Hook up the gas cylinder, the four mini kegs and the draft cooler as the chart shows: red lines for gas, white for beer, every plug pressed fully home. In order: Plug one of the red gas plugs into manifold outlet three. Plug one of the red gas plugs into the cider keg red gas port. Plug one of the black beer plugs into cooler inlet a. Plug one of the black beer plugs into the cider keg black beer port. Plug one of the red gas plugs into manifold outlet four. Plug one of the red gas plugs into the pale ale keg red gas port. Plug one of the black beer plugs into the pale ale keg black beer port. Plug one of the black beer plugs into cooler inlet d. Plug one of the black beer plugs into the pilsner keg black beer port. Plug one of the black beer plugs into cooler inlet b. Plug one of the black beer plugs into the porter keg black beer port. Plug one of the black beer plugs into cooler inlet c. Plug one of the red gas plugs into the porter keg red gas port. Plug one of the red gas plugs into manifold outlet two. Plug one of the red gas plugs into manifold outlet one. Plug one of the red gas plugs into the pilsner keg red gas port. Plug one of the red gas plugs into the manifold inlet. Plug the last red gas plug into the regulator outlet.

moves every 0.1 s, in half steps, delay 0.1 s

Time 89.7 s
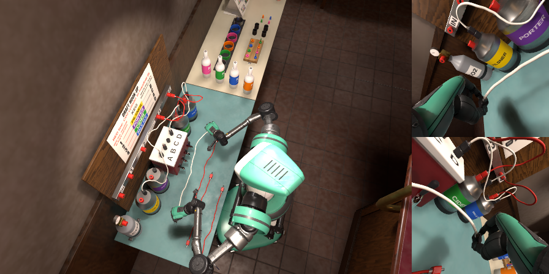C564 R492920472505589546432469567005t519532624i516560625m507545563r490543556l478541551e581873475 L441920324484594469599514491005t515468624i516440625m507455563r490457556l478459551e481853254

R500420496490524528500e497478507 L491416505530488502500
R496424494488524527500 L491422509530488502500
R491432491488524527500 L491428516529488504500
R483442484487524529500 L488436521529488504500
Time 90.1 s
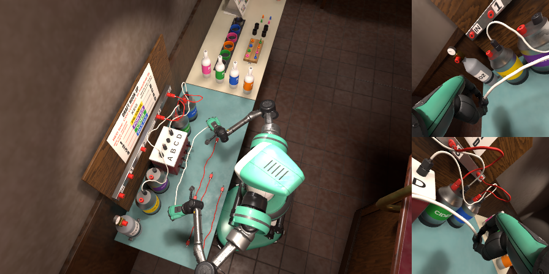C564 R492904471494592539451463579005t514532624i516560625m507545563r490543556l478541551e580868476 L440904326484598488599516503005t515468624i516440625m507455563r490457556l478459551e487849248

R476450480489524530500t508536483 L488444527529488504500
R468462475490524528500 L489456535530486502500
R462470472490522526500e440524493 L489466539527488503500e484488512
R466482474491516520500t512536483e445466510 L489478535523490503500t506465484
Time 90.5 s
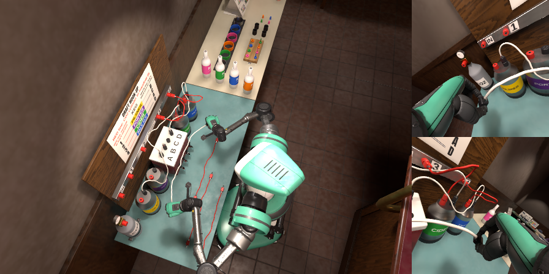C564 R487894466481592533473462589005t510533624i516560625m507545563r490543556l478541551e573875474 L437892332482598506597517515005t515468624i516440625m507455563r490457556l478459551e487847248

R473490481493512516500e455426522 L491488529516494503500
R478494486494512513500e462420520 L495492526514494502500
R479496484494512513500e461430513 L495494526514494502500
R468496475493514516500e447430505 L490492537519494502500
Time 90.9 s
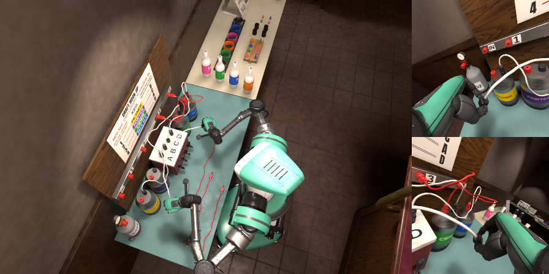C564 R480891462472591531487464592005t512533624i516560625m507545563r490543556l478541551e563866477 L435889339479596518596516523005t516468624i516440625m507455563r490457556l478459551e484846251

R454502466490516522500e431436493 L487498549523492503500
R443502461489520526500e420440484 L481500562526490505500
R439506460488522527500e416454473 L478504569529488504500
R437506454488524527500e414468466 L476506574530488502500
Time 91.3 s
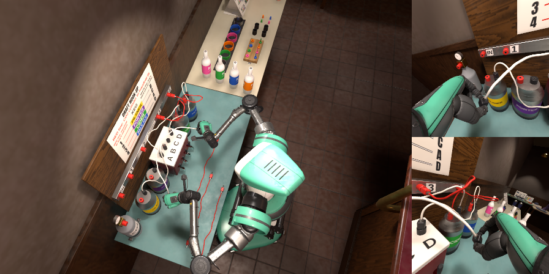C564 R472891456463588530503469595005t515532624i516560625m507545563r490543556l478541551e549853475 L433888348476592531594514531005t516468624i516440625m507455563r490457556l478459551e480846257

R435506454489524530500e418480459 L473506576531488505500
R433506455489524530500e422494454 L466510577531488505500
R429508457487522529500e431506454 L459512576529488504500
R424512464487522529500e436520452 L453514571527488503500
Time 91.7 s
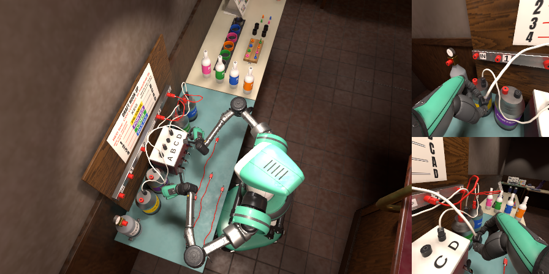C564 R458892447451581531525479595005t516532624i516560625m507545563r490543556l478541551e533848467 L427890364471583547591509542005t516468624i516440625m507455563r490457556l478459551e473849268

R417514476487522529500e441524450 L446514566526488505500
R418516487490520526500e450522451 L447514555523490503500
R427514496493516521500 L453514542518494504500
R444510499494512517500 L465512530514496502500
